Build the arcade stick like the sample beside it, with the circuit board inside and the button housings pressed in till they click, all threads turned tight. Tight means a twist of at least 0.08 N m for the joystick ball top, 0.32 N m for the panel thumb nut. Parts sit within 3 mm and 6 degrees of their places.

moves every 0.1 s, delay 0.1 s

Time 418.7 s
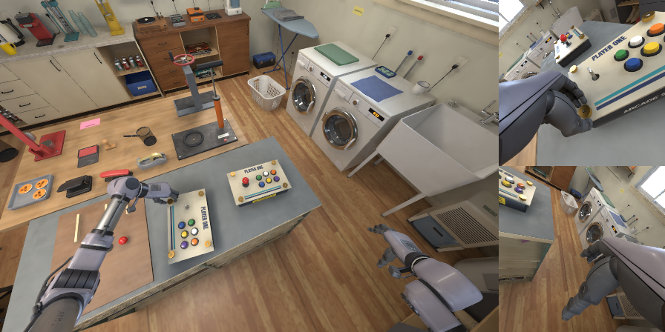C557 R614663266500600500519500598096t515488623i526605624m505606625r484606622l460602603e623603162 L402693320501600498410500457031t515476624i523430625m505430625r489460566l473462559e385630234 E511557

L499501500500487497500
L500500501
hold
Li500501500m500501500
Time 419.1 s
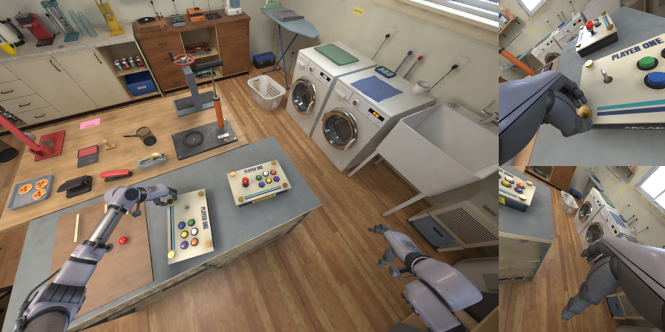C557 R614663266500600500519500598096t515488623i526605624m505606625r484606622l460602603e623603162 L402693319507600498425504434030t515476624i523430625m505430625r489460566l473462559e382629227 E511557

L499501500500501500500t500496500i500504500m500504500
L499501500500503500500i500505500m500505500
L500500500500504500500i500505500m500505500
L500500500500504500500t500497500i500505500m500505500
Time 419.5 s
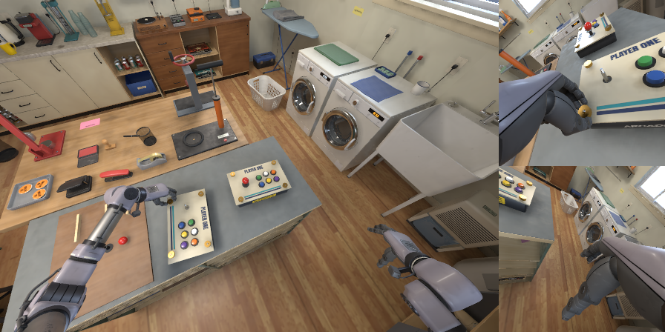C557 R614663266500600500519500598096t515488623i526605624m505606625r484606622l460602603e623603162 L401693319507600498423504436023t515473624i522434625m505435625r489460566l473462559e382629228 E511557

L500500500500504500500t500501500i500505500m500505500
L500500500500504500500t500496499i500503499m500502499
L500500500500507500500t502475492i499512496m500511495r500500498l500500498
L499500500500510500500t505457479i498521491m500519489r500500497
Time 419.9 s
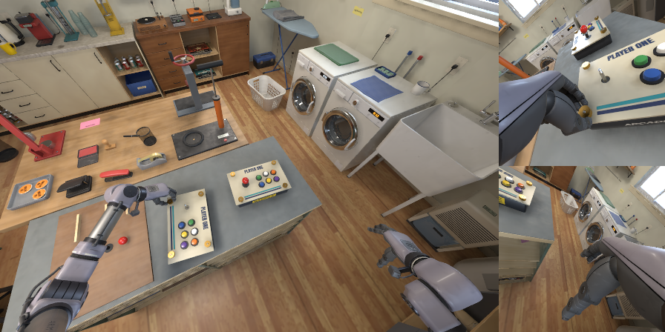C557 R614663267500600500519500598096t515488623i526605624m505606625r484606622l460602603e623603162 L402693319507600498419504441021t515473624i522436626m505437625r489460566l473462559e382629229 E511557

L500500500500513500500t507452472i498526488m500523487l500500497
L501500500500513500500t506454473r500500497
L501499500500513500500t505454473i498528488m500524487r500500497l500500498
L501499500500513500500l500500498
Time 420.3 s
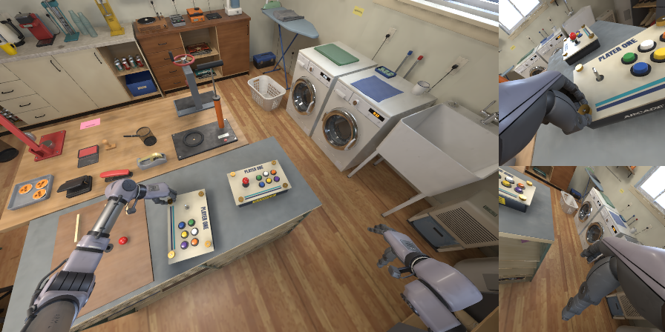C557 R614663267500600500519500598096t515488623i526605624m505606625r484606622l460602603e623603162 L401693319506600497410504456016t517468624i522436625m505438625r489460562l473462556e384629234 E511557

L501499500499513500500i498528487r500500497l500500498
L501500499499513500500
L501500499500511500500t502454472r500499497l500499498
L500500500500508500500
